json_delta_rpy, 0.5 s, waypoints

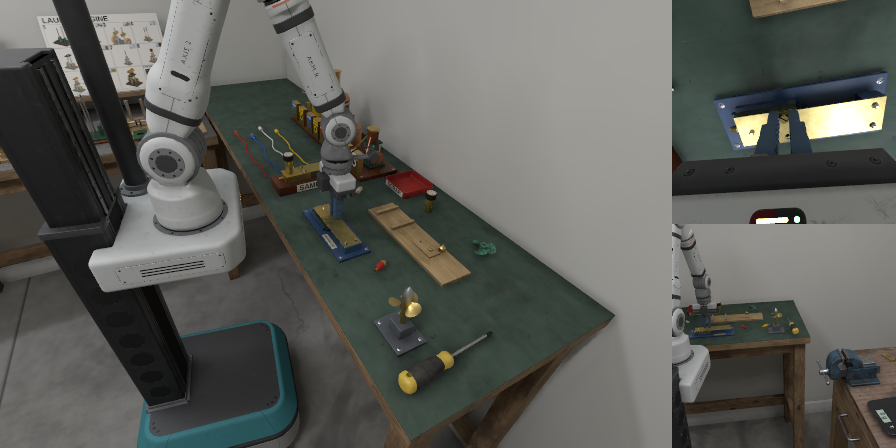R 398 -50 922, 0 0 -100, 13 -99 0, 11. Camera 199 -725 1426, 23 76 -61, 96 -26 3

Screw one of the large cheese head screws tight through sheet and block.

{"arm": {"position": {"x": 0.2, "y": 0.0, "z": -0.7}, "rotation": {"roll": 0.0, "pitch": 0.0, "yaw": 1.7}, "grip": 0.13}}
